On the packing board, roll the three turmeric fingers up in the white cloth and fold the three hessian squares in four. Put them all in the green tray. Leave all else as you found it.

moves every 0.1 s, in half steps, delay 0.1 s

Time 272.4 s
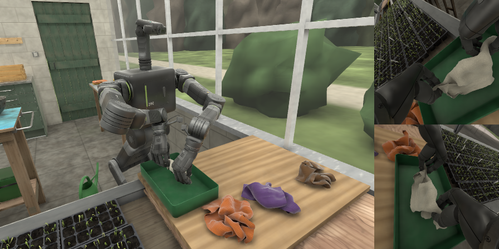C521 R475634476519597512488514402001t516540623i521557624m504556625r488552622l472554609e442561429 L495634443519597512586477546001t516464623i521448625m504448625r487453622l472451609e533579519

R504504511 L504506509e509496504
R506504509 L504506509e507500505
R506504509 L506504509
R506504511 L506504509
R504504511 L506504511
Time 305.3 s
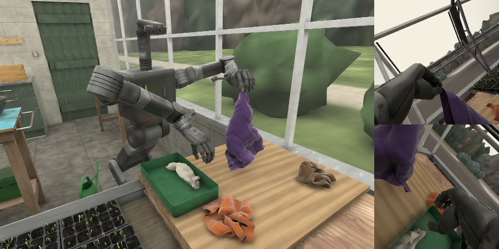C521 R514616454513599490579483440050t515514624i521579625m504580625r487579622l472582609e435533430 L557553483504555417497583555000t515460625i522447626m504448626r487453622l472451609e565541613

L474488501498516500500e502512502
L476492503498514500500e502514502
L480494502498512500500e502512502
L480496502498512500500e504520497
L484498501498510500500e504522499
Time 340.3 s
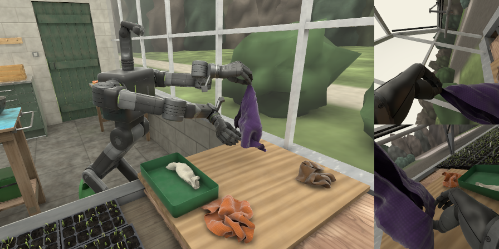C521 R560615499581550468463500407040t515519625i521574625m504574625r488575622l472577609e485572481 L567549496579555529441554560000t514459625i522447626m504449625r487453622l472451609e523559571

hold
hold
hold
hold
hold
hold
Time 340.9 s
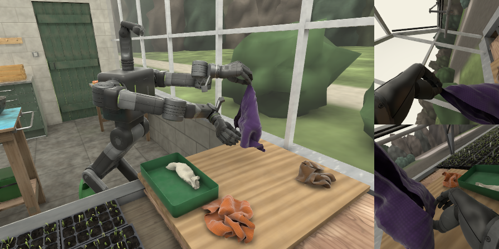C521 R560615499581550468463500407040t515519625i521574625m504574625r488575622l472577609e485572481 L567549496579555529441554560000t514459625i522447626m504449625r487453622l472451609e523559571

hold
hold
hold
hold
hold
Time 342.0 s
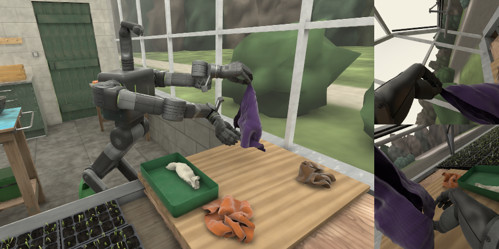C521 R557614498581550468463500407044t515517625i521576625m504577625r487577622l472579609e484571478 L567549496579555529441554560000t514459625i522447626m504449625r487453622l472451609e523559571

R460480494498494498500e493478465
R460478496497486496500e492464461
R459476500499480494500e493454465
R464478503499480494500e492450469
R474478501499478494500e493450477
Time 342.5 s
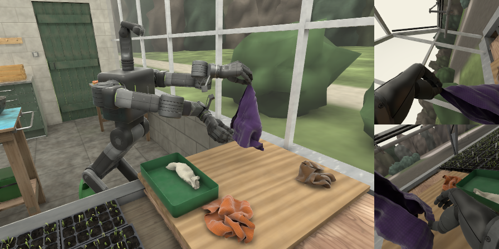C521 R547609497585547477474500403045t515517625i521577625m504577625r487577622l472579609e482561468 L567549496579554529441554560000t514459625i522447626m504449625r487453622l472451609e523559571

R484478499498478492500e492448479
R493478497498478490500e491448483
R499478496498478490500e489448484
R504478497500478490500e489464484
R504478497500480490500
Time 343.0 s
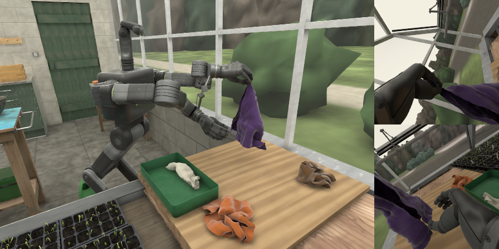C521 R545603497592539495495500400045t515517625i521577625m504577625r487577622l472579609e479548463 L567549496579555529441554560000t514459625i522447626m504449625r487453622l472451609e523559571

R503482495498484492500
R502486498499488496500
R500494500500494498500
hold
hold
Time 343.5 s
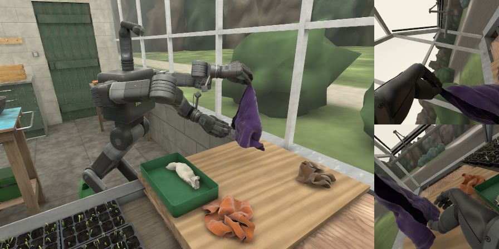C521 R546600497594534506506500400045t515517625i521577625m504577625r487577622l472579609e477545460 L567549495579554529441554560000t514459625i522447626m504449625r487453622l472451609e523559571

hold
hold
hold
hold
hold
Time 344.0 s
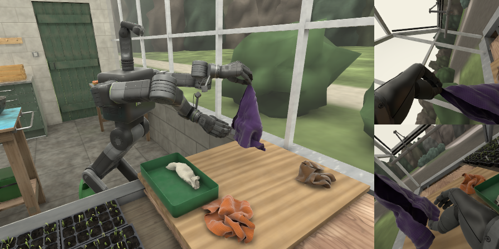C521 R546600497594534506506500400045t515517625i521577625m504577625r487577622l472579609e477545460 L567549495579554529441554560000t514459625i522447626m504449625r487453622l472451609e523559571

hold
hold
hold
hold
hold
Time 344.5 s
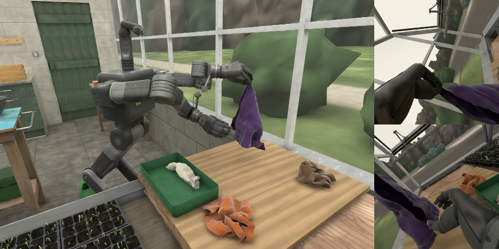C521 R546600497594534506506500400045t515517625i521577625m504577625r487577622l472579609e477545460 L567549495579554529441554560000t514459625i522447626m504449625r487453622l472451609e523559571

hold
hold
hold
R498502500500502498500t500498500i500503500m500502500r500503500l500503500 L498496502500498500500
R498506498499504494500 L498494502500494500500
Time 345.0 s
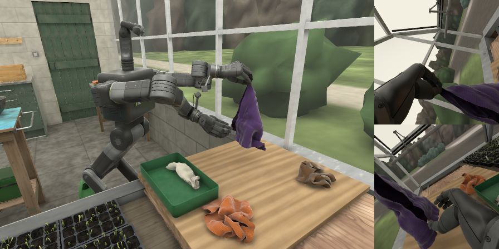C521 R546600497594534505505500400046t515516625i521577625m504577625r487578622l472580610e477546460 L567549496578555530440554559000t514459625i522447626m504449625r487453622l472451609e523559571

R499514496500508490500i500502500m500502500 L498490500500490498500
R499518496500510488500 L498490498502488498500
R499520494498510488500 L498490498502486498500e490480480
R499520494498510488500 L498488500502486498500e490474482
R499520496500510488500 L498488500500488500500e490476482
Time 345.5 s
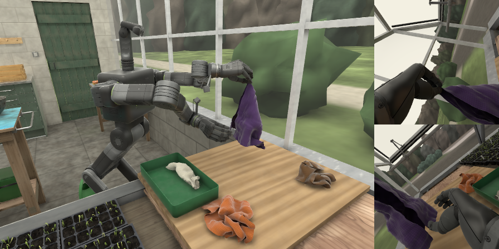C521 R546605495597524497497499400049t515515625i521579625m504579625r487580622l472582609e480553464 L567547496575553539435554553000t514459625i522447626m504449625r487453622l472451609e521554566

R499520496500510488500 L498488500500488500500e488476482
R499522496498510488500 L498490500502486498500e486476480
R499520496498510488500 L498488500502486498500e486478480
R499522496500510490500 L500492500502488500500e488482480
R499520496500510488500 L500490500500488498500e486478482
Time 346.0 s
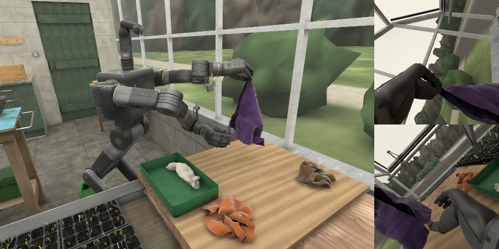C521 R547611493598514487487499401049t515515625i521579625m504579625r487580622l472582609e482562468 L567544496570552548429554545000t514459625i522447626m504449625r487453622l472451609e517548560

R499518496498510488500 L498488500500486498500e483480477
R499518496498510488500e507522523 L498486500502486498500e481480477
R499524496500510488500e505524526 L498492500502488500500e481484477
R501516496500510488500e502522522 L498486502500488498500e482480479
R497514496498506492500 L498494502500490498500e485484485
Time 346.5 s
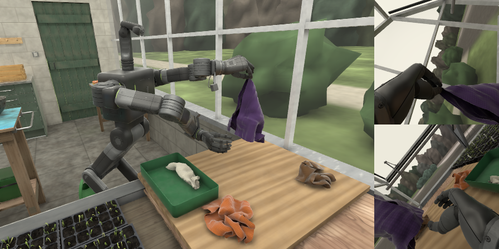C521 R547616491598502478478500402049t515515625i521579625m504579625r487580622l472582609e483569474 L567542496565551557425555536000t514459625i522447626m504449625r487453622l472451609e513543555

R498510498499504494500 L500494502500494498500
L498494500
hold
hold
hold
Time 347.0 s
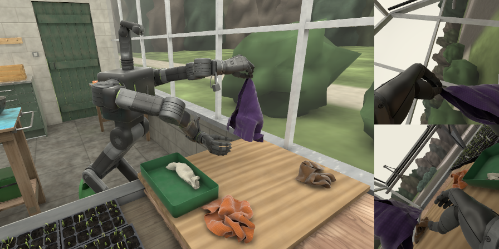C521 R547618491597499476476500403049t515515625i521579625m504579625r487580622l472582609e483571476 L567541496563550559424556534000t514459625i522447626m504449625r487453622l472451609e511541553

hold
hold
hold
hold
hold
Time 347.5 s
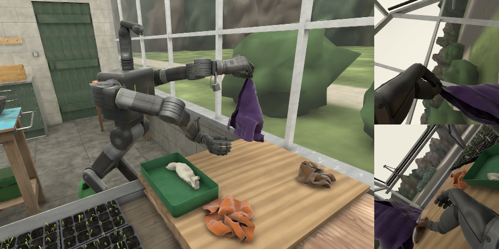C521 R547618491597500476476500403049t515515625i521579625m504579625r487580622l472582609e483571476 L567541496563550559424556534000t514459625i522447626m504449625r487453622l472451609e512541553

hold
L498496502500498500500
hold
hold
hold
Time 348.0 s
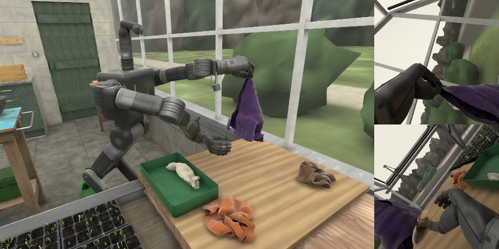C521 R547618491597500476476500403049t515515625i521579625m504579625r487580622l472582609e483571476 L567541496563550559424556533000t514459625i522447626m504449625r487453622l472451609e511541553

hold
hold
R504496501500502502500
R510496500
R516494501501502504500e502502500
R522492500501502506500e502502498
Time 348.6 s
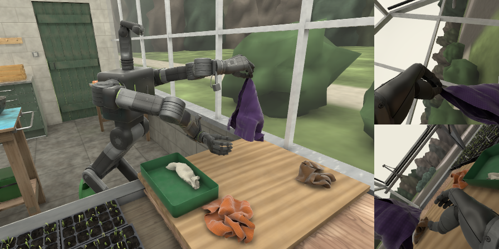C521 R549617490597501475475500403049t515515625i521579625m504579625r487580622l472582609e483571476 L567541496563550559424556533000t514459625i522447626m504449625r487453622l472451609e511541553

R524490499501502506500e500502498
R524490499501502506500
R522492500502502508500 L496498503
R521488502502502508500e500500500
R516482501e499500496
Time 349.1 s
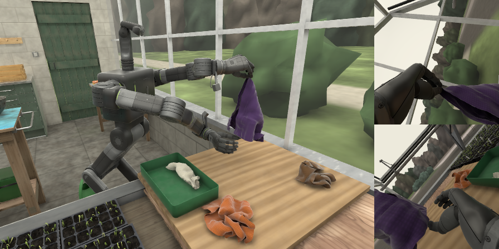C521 R556615490596508473473500404049t515515625i521579625m504579625r487580622l472582609e483571476 L567541496563550559424556533000t514459625i522447626m504449625r487453622l472451609e511542553

R510478500e499494494
R504472499500500500500
R498470500
R498470500
R498474502e502476498
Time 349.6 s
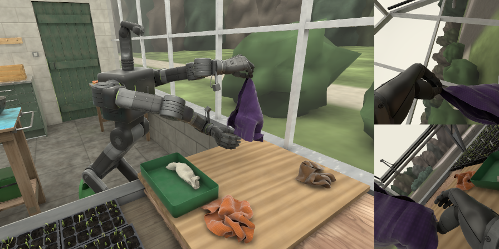C521 R558609490596509473473500404049t515515625i521579625m504579625r487580622l472582609e483567474 L567541496563550559424556533000t514459625i522447626m504449625r487453622l472451609e511542553

R498478502e502480502
R498486502e502488502
R498492502
hold
R498496500
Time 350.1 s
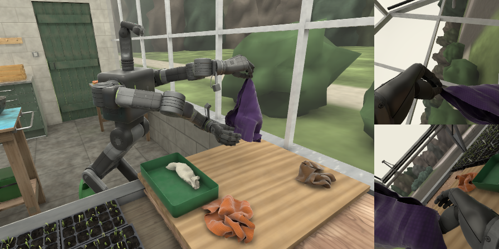C521 R558606490596509473473500404049t515515625i521579625m504579625r487580622l472582609e484564474 L567541496563550559424556533000t514459625i522447626m504449625r487453622l472451609e511542553

hold
hold
hold
hold
R496498503t500506500i500495500m500495500r500495500l500496500
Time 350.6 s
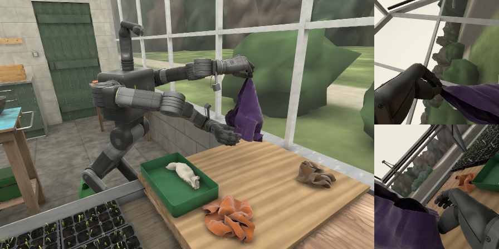C521 R558606490596509473473500404049t515515625i521579625m504579625r487580622l472582609e484564474 L567541496563550559424556533000t514459625i522447626m504449625r487453622l472451609e511542553

R495498505
R495498507i500495500m500495500r500495500l500496500
R495498507t500504500i500495500m500495500r500495500l500496500
R493498507t500504500i500495500m500495500r500494500l500496500
R493498507t500504500i500495500m500495500r500495500l500496500
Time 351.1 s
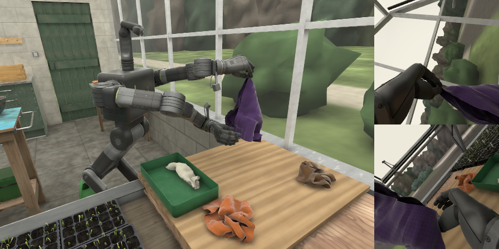C521 R557606491596509473473500404034t515522625i521571625m504571625r487572622l472575609e484564475 L567541496563550559424556533000t514459625i522447626m504449625r487453622l472451609e511542553

R495498507t500505500i500495500m500495500r500494500l500496500
R495498505t500505500i500495500m500495500r500494500l500495500e497512496
R495498505t500505500i500495500m500495500r500494500l500495500
R495498505t500505500i500495500m500495500r500494500l501494500
R493498507t500505500i500495500m500494500r500494500l501494500
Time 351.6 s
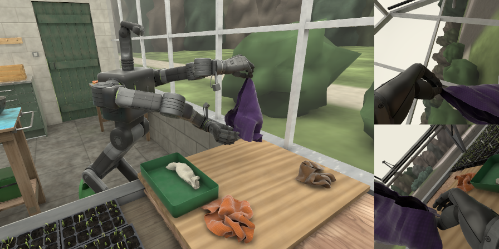C521 R556606492596509473473500404019t515530625i521563625m504563626r487562622l472568610e484566475 L567541496563550559424556533000t514459625i522447626m504449625r487453622l472451609e511542553

R493498507t500505500i500495500m500494500r500494500l500494500
R495498507t500505500i500495500m500494500r500494500l500494500
R495498505t500505500i500495500m500494500r500494500l500494500e497512496
R495498505t500505500i500495500m500494500r500494500l500494500
R495498505t500506500i500494500m500494500r500494500l500494500
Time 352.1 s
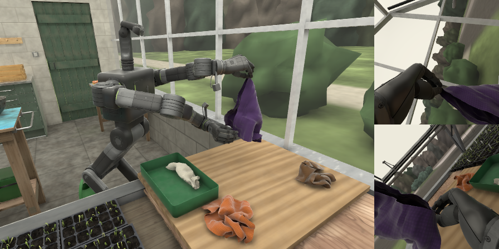C521 R554606493596509473473500404002t515537625i521555626m504554626r487553622l472558610e483567474 L567541496563550559424556533000t514459625i522447626m504449625r487453622l472451609e511542553

Rt500506500i500494500m500494500r500494499l500494500
Rt500507499i500494499m500495499l500494500
Rt500508499i500493498m500496499l500495499
Rt500506498i499495498
Rt501510496i499493497m500496498
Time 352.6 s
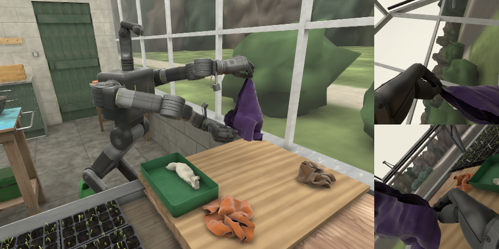C521 R554606494596509473473500404000t515539626i522552626m504549627r487547621l472549609e483567475 L567541496563550559424556533000t514459625i522447626m504449625r487453622l472451609e511542553

Rt501513495i499492497m501495497
hold
hold
hold
hold
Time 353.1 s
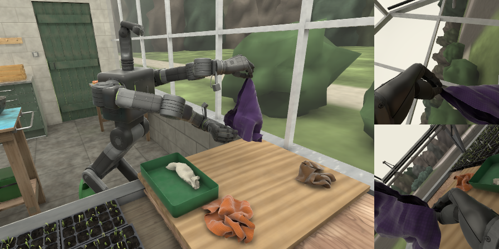C521 R554606494596509473473500404000t515540625i522552626m504549626r487547621l472549609e483567475 L567541496563550559424556533000t514459625i522447626m504449625r487453622l472451609e511542553

hold
hold
hold
hold
hold
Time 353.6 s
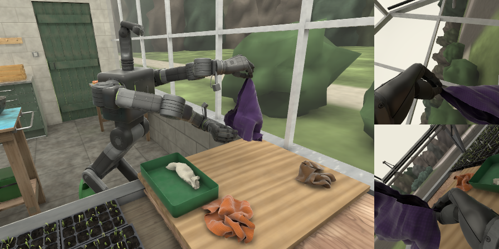C521 R554606494596509473473500404000t515540625i522552626m504549626r487547621l472549609e483567475 L567541496563550559424556533000t514459625i522447626m504449625r487453622l472451609e511542553

hold
hold
hold
hold
hold
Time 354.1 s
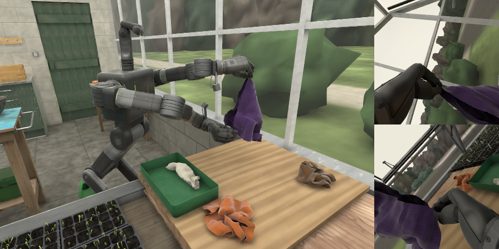C521 R554606494596509473473500404000t515540625i522552626m504549626r487547621l472549609e483567475 L567541496563550559424556533000t514459625i522447626m504449625r487453622l472451609e511542553

hold
hold
hold
hold
R498496500501498506500 L497498507496504501500e509494513
R498494500500494512500e500476490 L494498513492506500500e517490525
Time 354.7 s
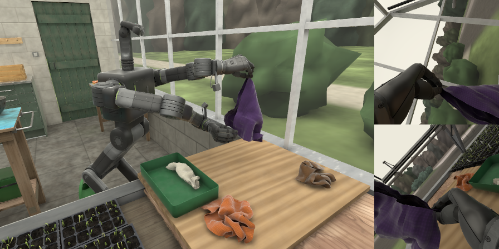C521 R554606494596511473473500404000t515540625i522552626m504549626r487547621l472549609e483567474 L567541496563551558424556534000t514459625i522447626m504449625r487453622l472451609e512541554

R498490498501490518500e503480493 L492496522485508499500e524486538
R499490496501488524500e493464473 L491496526482510500500e525484546
R499488496501486528500 L491496528480510502500e524482552
R499490496501484528500 L491498526480510502500
R499490496501484528500 L491496526480510500500
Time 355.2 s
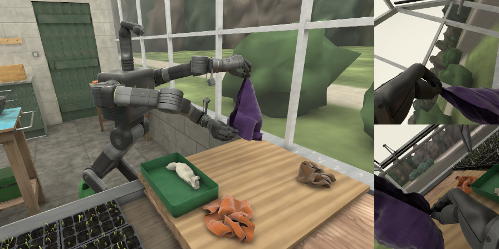C521 R554605493593532485485496401000t515540625i522552626m504549626r487547621l472549609e482557467 L566541502568559543427561531000t514459625i522447626m504448625r487453622l472451609e519537567

R501490496501486526500 L491498526480512500500
R501490496501484524500 L491498526480512500500
R501488496498480523500 L491500528480510502500
R499488494498478521500 L491500528480510502500
R499490494498478519500 L491500526480510500500
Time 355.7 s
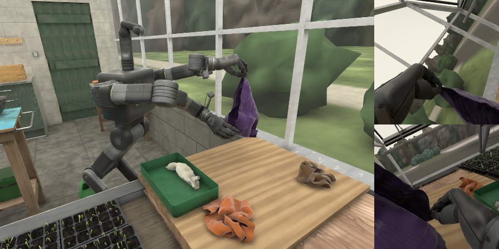C521 R554604492585553500504493400000t515540625i522552626m504549626r487547621l472549609e477548459 L564542508572566523430567526000t514459625i522447626m504448625r487453622l472451609e525541580

R501490494498476519500 L491500526480510500500
R501490494498476519500 L493500526482510500500
R500488492497476517500 L492502524482510500500e511514545
R501488494495476515500 L492504522484510501500
R501490494494474511500 L492504522486508501500
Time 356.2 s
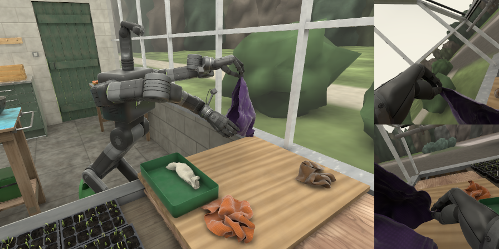C521 R555602491573566515527492404000t515540625i522552626m504549626r487547621l472549609e471541451 L562543514573568504433571521000t514459625i522448626m504448625r487453622l472451609e528546592

R500490492494472509500 L492506522488506500500
R500490492491472508500 L494508520490504500500
R501488494491470506500 L493508518490504500500
R501488494491472504500 L493512518492506500500
R500488492490472502500 L493512518492506500500
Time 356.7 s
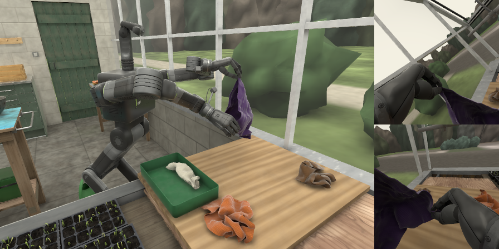C521 R555600489562573528552487416000t515540625i522552626m504549626r487547621l472549609e464536445 L561546518573568493434573517000t514459625i522448626m504448625r487453622l472451609e529551600

R500488492488472500500 L495514515
R500488492487474496500e481490485 L495516515496502501500
R500488492487474494500 L493518516496502501500
R498486492485474495500e477504478 L493520516496502501500
R500484492484474493500e477516474 L494520513496502501500
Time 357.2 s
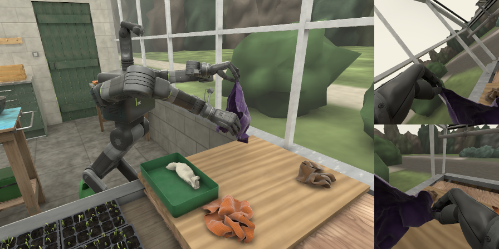C521 R555597487556576533571476434000t515540625i522552626m504549626r487547621l472549609e458535439 L559551522573568488434574515000t514459625i522448626m504448625r487453622l472451609e529556606

R500484490484476493500e474522470 L494520513
R500482490484478489500e476530472 L494522511498500498500
R500482492483480487500e474556462 L496522511e498526513
R498482492481480487500e463602456 L496524511
R499478486481482485500e460618463 L496520509498502500500
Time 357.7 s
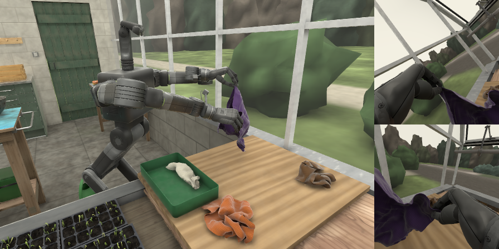C521 R556593485557576533580459456000t515540625i522552626m504549626r487547621l472549609e450549430 L559558525573567486435574514000t514459625i522448626m504448625r487453622l472451609e529561610

R499478482480482483500e462602475 L496520509
R500474482480482483500e469572486 L496518509
R499476484479484484500e476560492 L496520511
R499474486479486484500e479556496 L496516511
R500476488479488484500e482552500 L496514509
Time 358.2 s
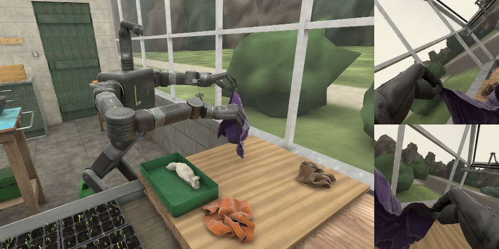C521 R556587480563573527578441477000t514540625i522552626m504549626r487547621l472549609e442569426 L558564527573567485434574514000t514459625i522448626m504448625r487453622l472451609e528565613

R501472485478488482500e484546503 L497510507
R499472484476488482500e486536503 L497510507
R499472482476490482500e486528501 L498512509
R500472482478490480500e487518498 L496512509
R501474484478490482500e489508498 L495510507
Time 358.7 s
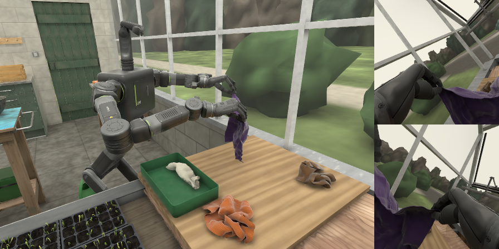C521 R557579474572566519568426499000t514540625i522552626m504549626r487547621l472549609e438577426 L557567529573567485434574514000t514459625i522448626m504448625r487453622l472451609e528566615

R500478488483492487500e491504498 L497506505
R498482492490494490500e496502499 L499502504
R497494496495498495500e498504500
R498496500
hold
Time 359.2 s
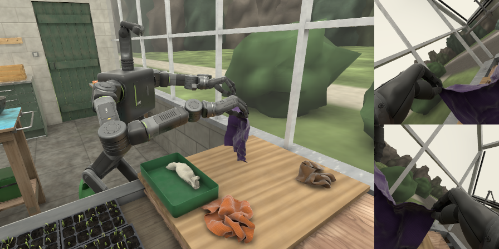C521 R557576472577562516562422509000t514540625i522552626m504549626r487547621l472549609e437578426 L557568529573567485434574514000t514459625i522448626m504448625r487453622l472451609e527567616

hold
hold
hold
hold
hold
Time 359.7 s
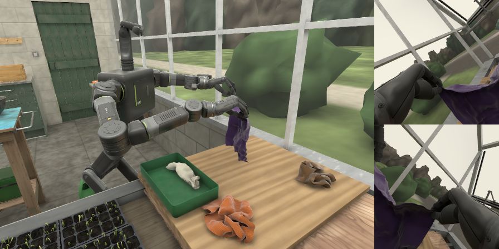C521 R557576472577562516562422509000t514540625i522552626m504549626r487547621l472549609e437578426 L557569529573567485434574514000t514459625i522448626m504448625r487453622l472451609e527567616

hold
hold
hold
hold
hold
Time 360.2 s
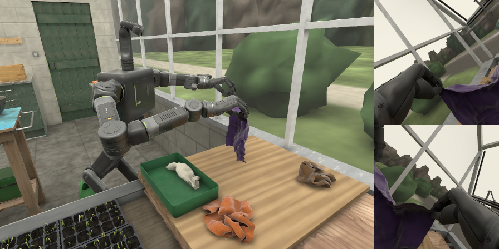C521 R557576472577562516562422509000t514540625i522552626m504549626r487547621l472549609e437578426 L557568529573567485434574514000t514459625i522448626m504448625r487453622l472451609e527567616

hold
hold
hold
R499486496501492494500
R500478492503486485500e494508499
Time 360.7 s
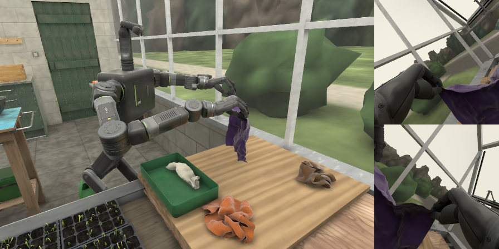C521 R558575472577561518560421510000t514540625i522551626m504549626r487547621l472549609e436578425 L557568530573567485434574514000t514459625i522448626m504448625r487453622l472451609e527567616

R502476487505484483500e494512501
R502480487503484485500e496502499
R500484490502490489500
R498494498m500495498
L496498503
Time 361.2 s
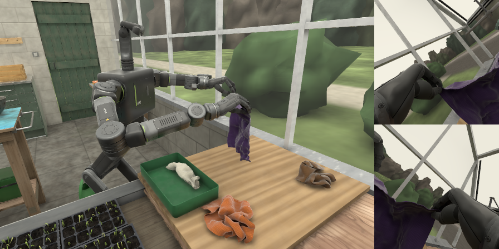C521 R558571469581552528550414514000t514540625i522551626m504549626r487547621l472549609e435579425 L557569529573567485434574514000t514459625i522448626m504448625r487453622l472451609e527567616

hold
hold
hold
hold
hold
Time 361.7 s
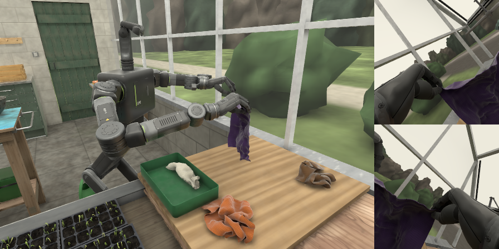C521 R558571469581552528550414514000t514540625i522551626m504549626r487547621l472549609e435579425 L557569529573567485434574514000t514459625i522448626m504448625r487453622l472451609e527567616

hold
hold
hold
hold
hold
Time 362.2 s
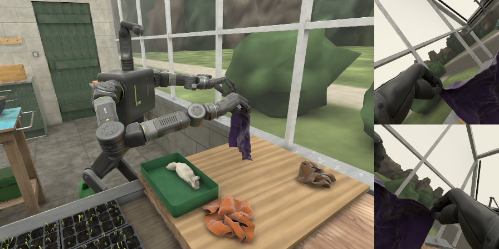C521 R558571469581552528550415514000t514540625i522551626m504549626r487547621l472549609e435579425 L557569529573567485434574514000t514459625i522448626m504448625r487453622l472451609e527567616

hold
hold
hold
hold
hold
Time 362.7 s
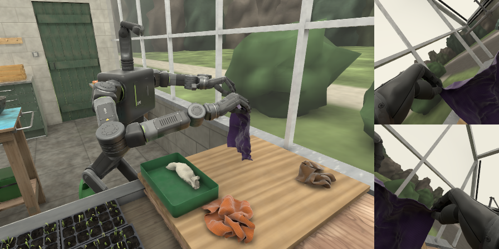C521 R558571469581552528550415514000t514540625i522551626m504549626r487547621l472549609e435579425 L557569529573567485434574514000t514459625i522448626m504448625r487453622l472451609e527567616

hold
hold
hold
hold
hold
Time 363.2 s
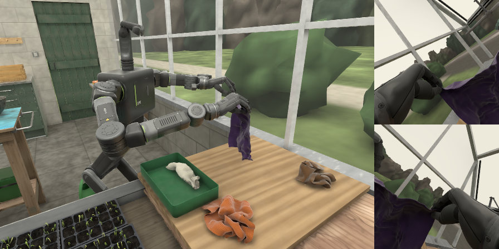C521 R558571469581552528550414514000t514540625i522551626m504549626r487547621l472549609e435579425 L557569529573567485434574514000t514459625i522448626m504448625r487453622l472451609e527567616

hold
hold
hold
hold
hold
hold
